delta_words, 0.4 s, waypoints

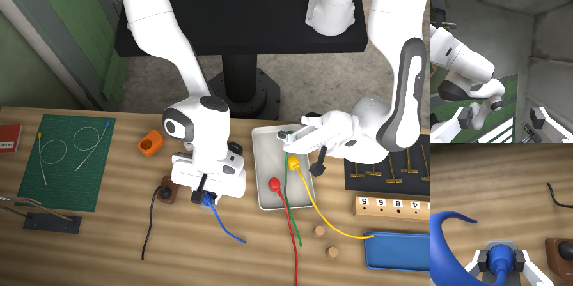R -105 965 255, -14 78 -62, -97 4 26, 33. L 122 809 381, -86 -50 4, 50 -86 -2, 76. Camera 1083, -8 92 40, 100 9 0

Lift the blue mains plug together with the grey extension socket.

R right 31 up 122 away 29 tipaway 6 ccw 11 tipright 25 close 33 L right 0 tipaway 0
